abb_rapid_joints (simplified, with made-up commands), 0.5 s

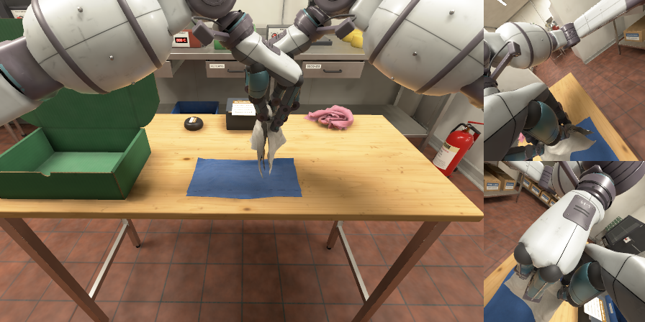R joints 121 38 -65 91 101 -77 -32, 790 -57 181, 10 0 -100, 11 99 1, 0, tips 22 45 154, 30 62 155, 5 60 153. L joints 124 31 -71 99 103 -73 -23, 704 -64 181, 6 -1 -100, 0 100 -1, 0, tips 18 -47 153, 30 -63 155, 5 -63 154. Torso joints 290. Base. Head 0 37. Camera 262 0 413, 80 0 -60, 0 -100 0
T_ROB_R: MoveAbsJ [121.1,37.5,-65.4,91.2,101.5,-76.7,-31.9], v10, fine, tool0;
T_ROB_R: g_MoveTo 0.0;
T_ROB_R: Set_thumb [21.9,45.0,154.1];
T_ROB_R: Set_index [29.7,62.4,154.8];
T_ROB_R: Set_middle [4.8,60.1,153.2];
T_ROB_L: MoveAbsJ [124.5,31.0,-70.5,99.3,102.7,-72.6,-22.7], v10, fine, tool0;
T_ROB_L: g_MoveTo 0.0;
T_ROB_L: Set_thumb [17.8,-46.6,153.5];
T_ROB_L: Set_index [29.9,-62.9,155.0];
T_ROB_L: Set_middle [5.5,-63.5,154.3];
Set_torso [290.2];
Set_base [0.0,0.0,0.0];
Set_head [0.0,37.2];

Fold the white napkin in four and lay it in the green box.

T_ROB_R: MoveAbsJ [123.0,30.7,-68.3,91.4,95.9,-72.4,-23.6], v200, fine, tool0;
T_ROB_R: Set_thumb [25.8,82.4,138.4];
T_ROB_R: Set_index [28.3,38.7,144.0];
T_ROB_R: Set_middle [6.3,52.3,148.9];
T_ROB_L: MoveAbsJ [123.6,40.0,-69.0,102.6,106.0,-74.6,-28.3], v200, fine, tool0;
T_ROB_L: Set_thumb [25.0,-82.7,137.9];
T_ROB_L: Set_index [28.2,-39.0,144.2];
T_ROB_L: Set_middle [6.7,-52.4,148.6];
Set_base [0.0,0.1,0.0];
